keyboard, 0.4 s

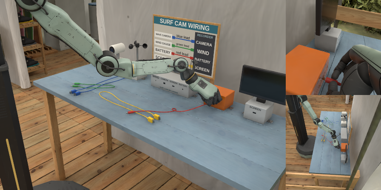R 344 652 1309, 31 90 31, 71 0 -70, 0, tips 23 42 128, 25 67 131, 8 54 75, -14 51 67. Base. Camera 1491, 0 42 91, 100 0 0

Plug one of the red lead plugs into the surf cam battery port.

> d3 r1 w4 thumb 0 1 0 index 1 -1 0
